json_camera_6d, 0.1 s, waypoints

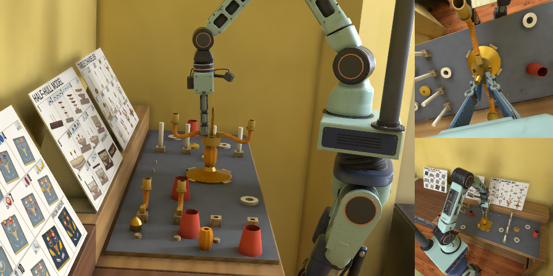R -9 -32 1852, 1 96 29, 0 29 -96, 13. Base. Camera 1418, 6 -96 -26
{"arm": {"position": [-0.009, -0.032, 1.852], "rotation": [1.000, -0.013, -0.004, 0.000, 0.286, -0.958], "gripper": 0.013}, "base": [0.000, 0.000, 0.000]}

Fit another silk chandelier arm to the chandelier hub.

{"arm": {"position": [-0.009, -0.032, 1.852], "rotation": [1.000, -0.015, -0.005, 0.000, 0.285, -0.959], "gripper": 0.030}, "base": [-0.001, 0.000, 0.000]}
